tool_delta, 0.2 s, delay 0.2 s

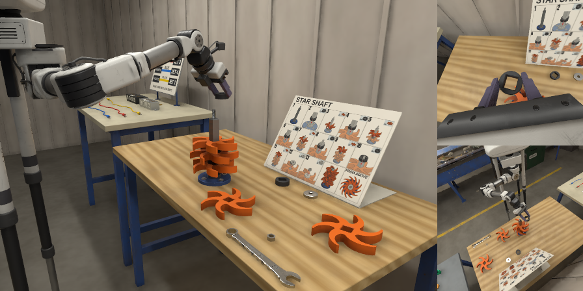R 11 149 1134, 43 74 52, 78 -1 -62, 46. Base. Camera 446, 0 29 96, 100 0 0

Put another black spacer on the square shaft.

R442516471509500490489 B500500500
